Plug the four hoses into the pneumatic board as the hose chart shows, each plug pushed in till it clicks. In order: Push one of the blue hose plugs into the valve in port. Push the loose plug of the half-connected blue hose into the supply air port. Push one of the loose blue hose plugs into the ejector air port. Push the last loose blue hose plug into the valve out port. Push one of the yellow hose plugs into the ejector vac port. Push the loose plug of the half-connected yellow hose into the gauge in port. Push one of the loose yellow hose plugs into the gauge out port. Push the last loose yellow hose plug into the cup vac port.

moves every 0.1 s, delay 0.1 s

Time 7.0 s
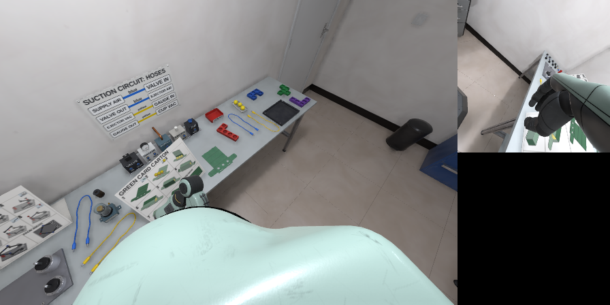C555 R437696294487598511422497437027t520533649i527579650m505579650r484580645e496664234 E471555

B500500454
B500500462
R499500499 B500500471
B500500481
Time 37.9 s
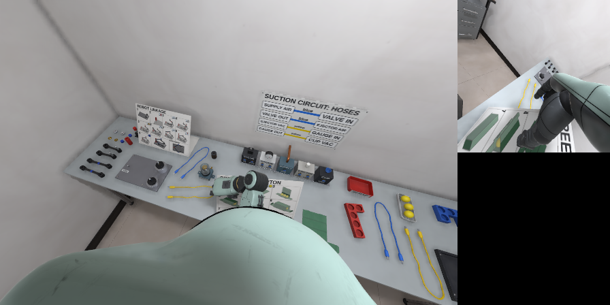C555 R490691325499598517401497511061t520501649i520611651m507552590r487548580e502664238 E520555

R447496515504500506500t500510494i500493500
R449505519504503509500t501511486i500490495
R455517523504507510500t502510483i500490490
R461527528504510511500t501506488i501490485
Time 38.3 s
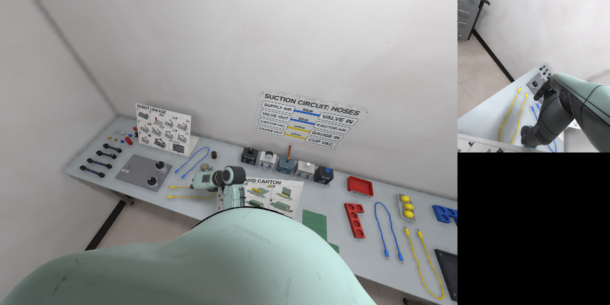C555 R467690332492597521401489511042t520516643i520602649m507552590r487548580e504664241 E520555

R464531531503513509500t501506493i502491485
R465531532502514507500t500508497i502491491
R463529534500514504500i502491496
R462527535498515501500t500508499i501494499
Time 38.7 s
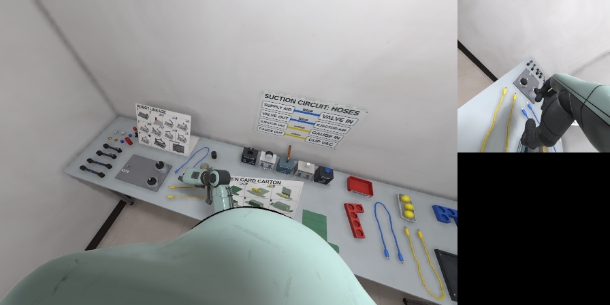C555 R450702346485595526407478528026t522525629i522588631m507552590r487548580e503664243 E520555

R463527536497514500500i500495500
R467529536497513500500t500497500i500495499m500500499
R474532535497512501500t501503498i502489496m501500497r500500497
R480534532497511502500t500499500i500499500m501500500r499500500
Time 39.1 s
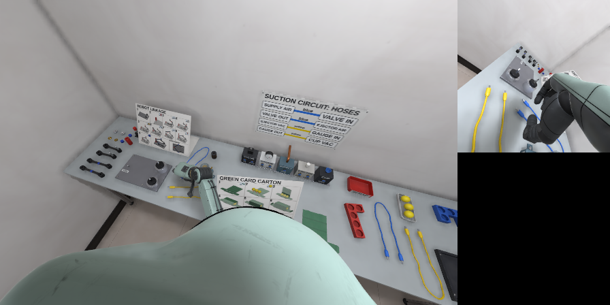C555 R434715361491597523414481548016t522531629i523581630m507552590r487548580e498663257 E520555

R485534529498509502500t500503500m500500501r500500501
R488533527498508502500t500499501
R491528522498507503500t500501501
R494520516499505503500t500501500
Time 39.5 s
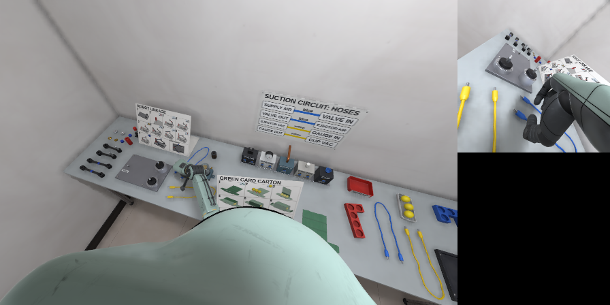C555 R427730374491598518422482560015t522532628i523579630m508552590r487548580e491660272 E520555

R497511509
hold
R501501500
R501501500500501500500
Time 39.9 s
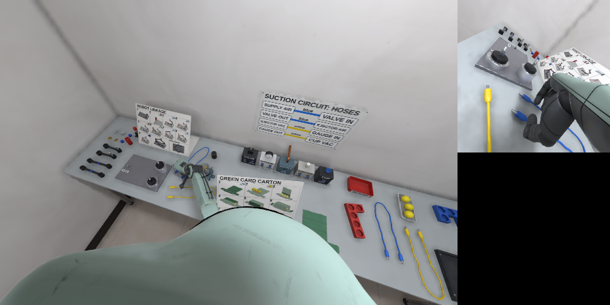C555 R425736378489598518426480564014t522533629i523580630m508552590r487548580e489657278 E520555

R500500500
hold
hold
R499505499495497497500
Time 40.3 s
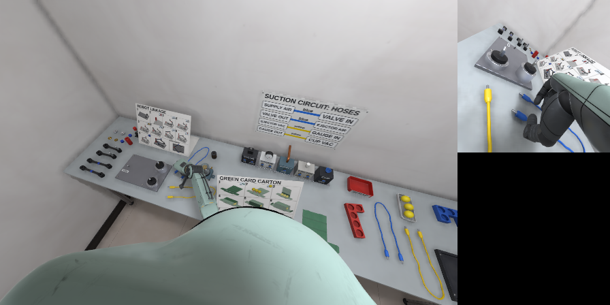C555 R425736378490598518426480564014t522533629i523580630m508552590r487548580e489657278 E520555

R498512498489495493500
R497514499488495492500
R498515499491496493500
R499514500495497496500
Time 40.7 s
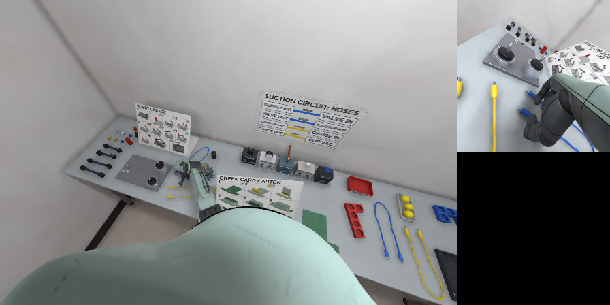C555 R424741377497600505421494562014t522533629i523580630m508552590r487548580e485653286 E520555

R500512499498499499500
R501507499
R501503500
R500500501
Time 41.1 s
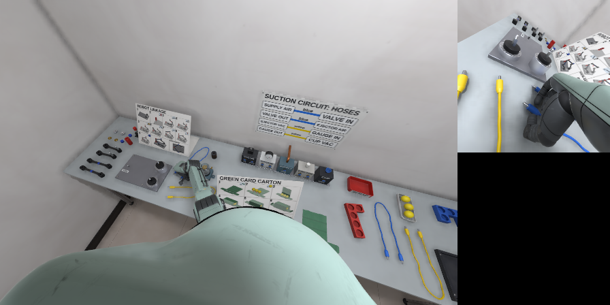C555 R424746377500600500420500560014t522533629i523580630m508552590r487548580e482649292 E520555

hold
hold
hold
R500501500
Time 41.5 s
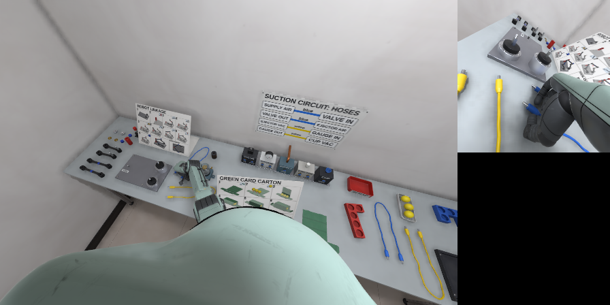C555 R424746377500600500420500560014t522533629i523580630m508552590r487548580e482649293 E520555

hold
hold
R500500500
R500501499
hold
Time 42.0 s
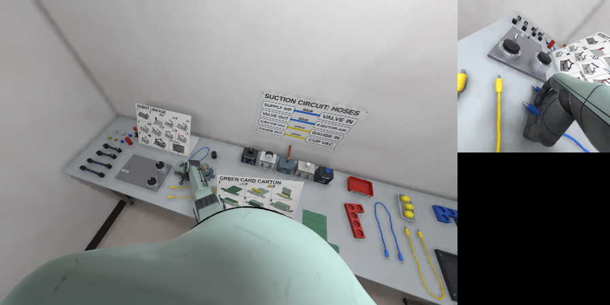C555 R424746377500600500420500560014t522533629i523580630m508552590r487548580e482649293 E520555

R500501500i500499500
Rt500504500i500496500
Rt500505500i501495500
Ri501495500
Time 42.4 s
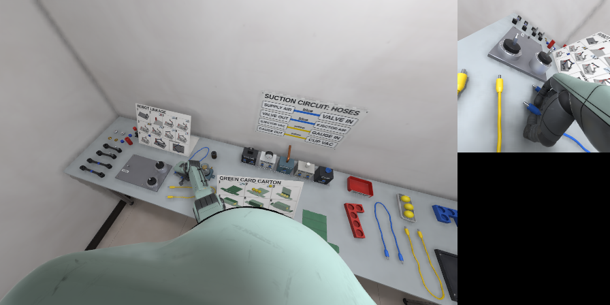C555 R424747377500600500420500560013t522534629i523579630m508552590r487548580e482649293 E520555

Ri500495500
Rt500501500i500496500
Rt500501500i500496500
Rt500502500i500496500
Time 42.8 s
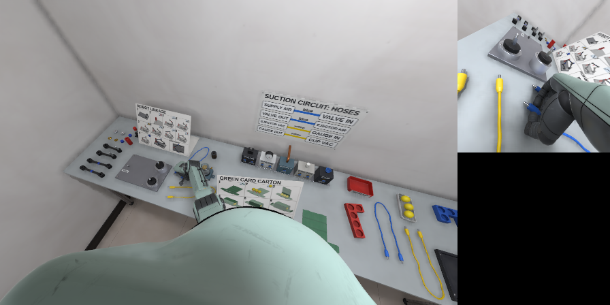C555 R424747377500600500420500560005t522538629i524572630m508552590r487548580e482649293 E520555

Rt500503500i500496500
R500501500t500500499i500499500
Rt501509495i502492495m500500497r500500497
R501502500t502518490i503484490m500499496r500500496
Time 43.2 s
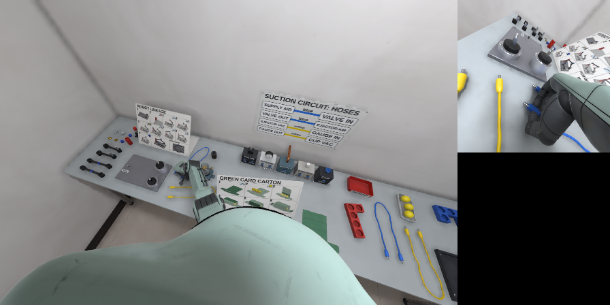C555 R424747377500600500420500560003t522539629i524570630m508552590r487548580e482649293 E520555

Rt503522488i504481488
R500501500t503520490m500500496r500500496
Rt505520490i500481488m500500496
Rm500500496r500500497
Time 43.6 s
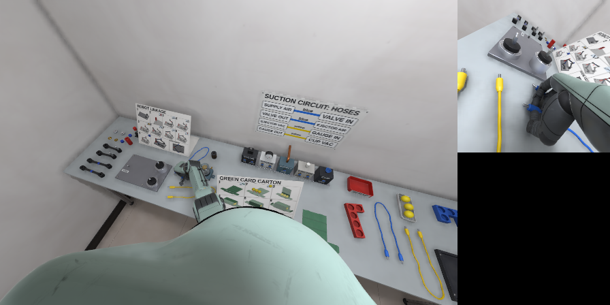C555 R424747377500600500420500560000t520542626i526568629m508552585r487548576e482648294 E520555

R500502500m500500496r500500497
Rm500500496r500501497
hold
Rm500501497r500501497
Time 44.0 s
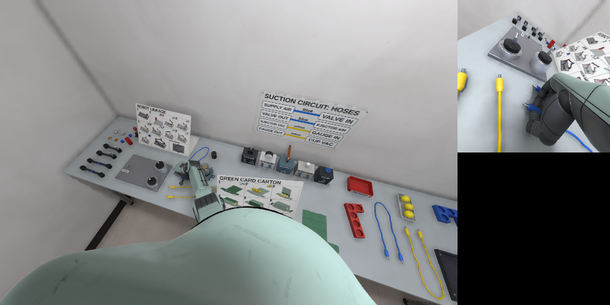C555 R424747377500600501420499560000t521542627i525568629m508552580r487549571e481648294 E520555

hold
hold
R499488501t505521490m500501498r499502499
R496473502502501501500
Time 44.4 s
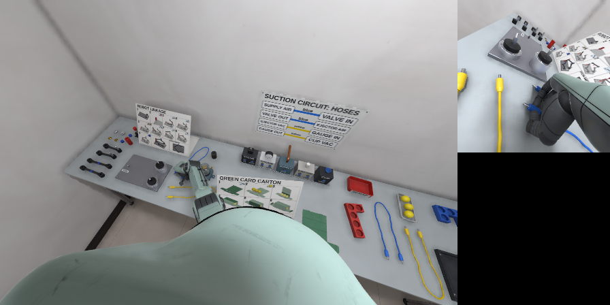C555 R424747377500600501420499560000t521542627i525568629m508553577r487550569e482648294 E520555

R491461504504503503500
R487455505505504504500
R484449508506506505500
R481445509507507506500
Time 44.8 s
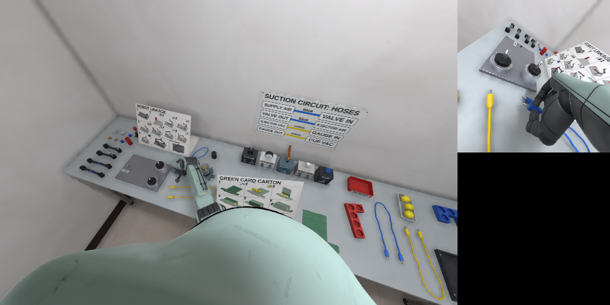C555 R420732379496600506423493563000t521542627i525568629m508554575r486552568e484653285 E520555

R480442511508508507500
R480442511507509507500
R481441511506512508500
R481441511506515509500
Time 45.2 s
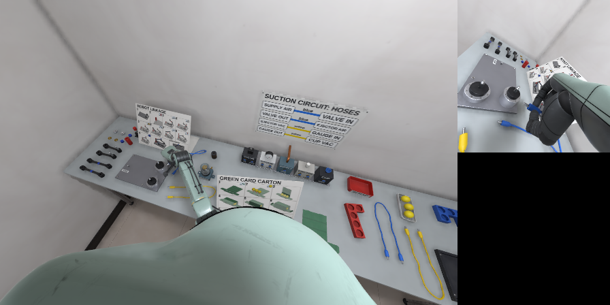C555 R412707384488598518432479570000t521542627i525568629m508554575r486552568e484656280 E520555

R484446511505518510500
R487454511503520510500
R490462510501522510500
R494471509499523510500
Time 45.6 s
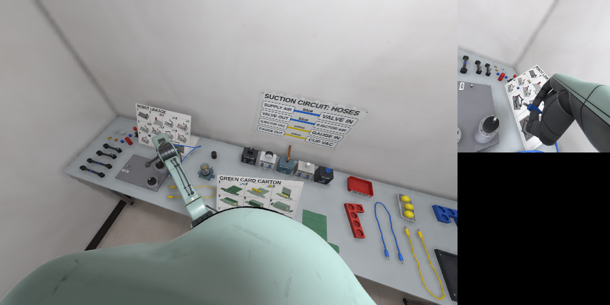C555 R405683389480594528457466584000t522542627i525568630m508554575r486552568e480655279 E520555

R497479507497524509500
R499485506496526509500
R501489505495528509500
R502492505493528509500
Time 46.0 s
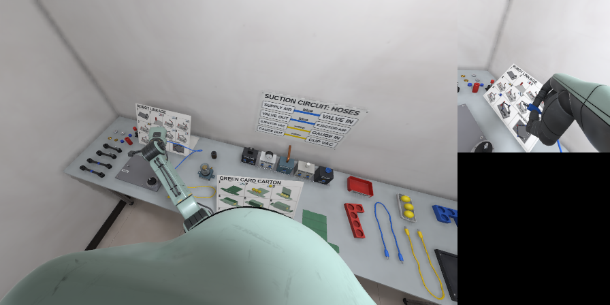C555 R403673392477592532496466594000t522542627i525568630m508554575r486552568e474653280 E520555

R501493505493529509500
R501495504493530509500
R501496504492529509500
R500495504492529510500
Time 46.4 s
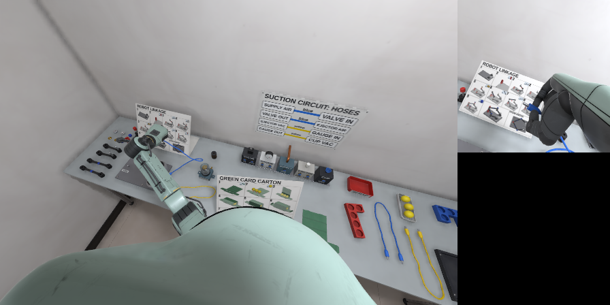C555 R404670394477591533541478588000t522542627i525569630m508554575r486552568e465647285 E520555

R501495504492530510500
R503497504493530509500
R504497504493529509500
R507499503494529510500
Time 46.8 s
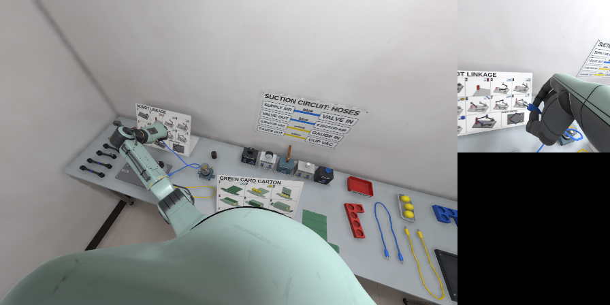C555 R404668396477591534578496562000t522542627i525569630m508554575r486552568e455636294 E520555

R512500503495529510500
R514501503496526509500
R514501503497522507500
R509502501498514505500
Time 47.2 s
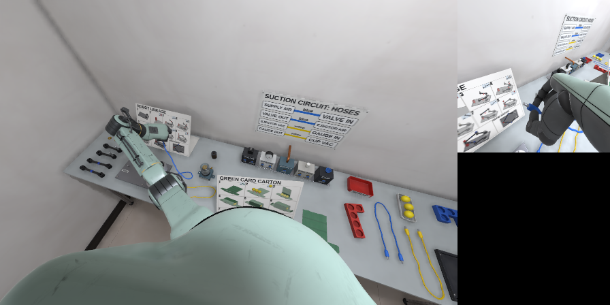C555 R409668398478590538596513524000t522542627i525569630m508554575r486552568e450626302 E520555

hold
R501500500
hold
hold
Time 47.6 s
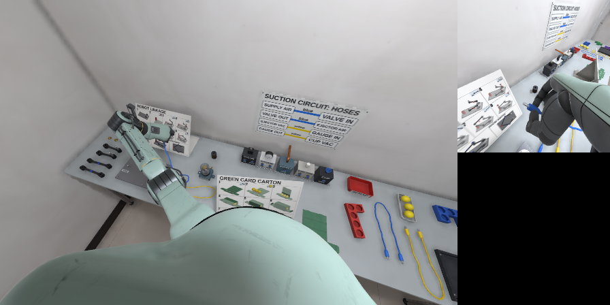C555 R411668398479589539598518512000t522542627i525569630m508554575r486552568e450624304 E520555

hold
hold
R512501499502506503500
R525503498505512506500
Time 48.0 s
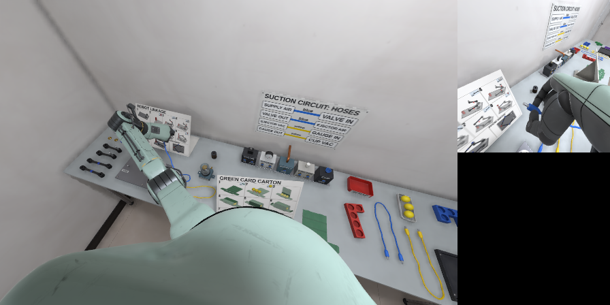C555 R411668398479590539598518512000t522542627i525569630m508554575r486552568e450624304 E520555

R538507497506515509500
R546509496507517511500t506520490i505479486r500500499
R553513495506516511500
R556516495504513510500
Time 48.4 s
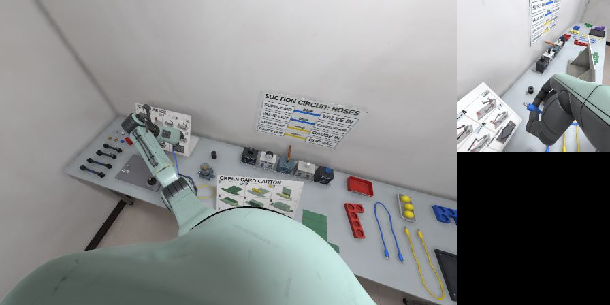C555 R426670398477583552595530493000t522542627i525568630m508554575r486552568e460635300 E520555

R556519495502508508500
R555520495500504506500
R554523494498502504500
R552526494497501503500
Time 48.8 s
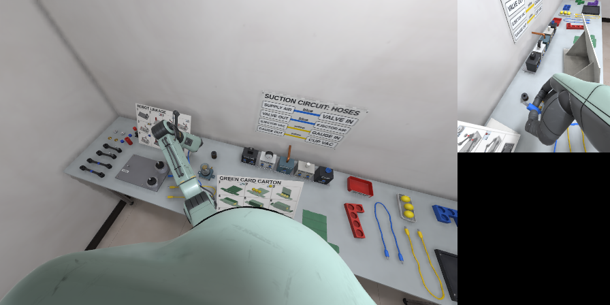C555 R451678396474577558588543482000t523542627i525568630m508554575r486552567e476647293 E520555

R551530494497500503500
R549532495496500503500
R548533495494500503500
R547534494493500503500
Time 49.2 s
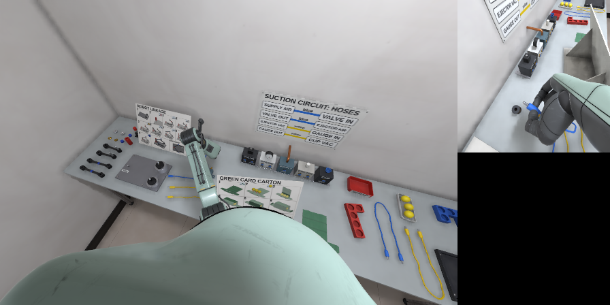C555 R473691393470579554586547479000t524542627i525568630m508554575r486552567e489654286 E520555

R546536494492499502500
R545537495491498502500
R544537495490498502500
R543538494490499502500t503520490
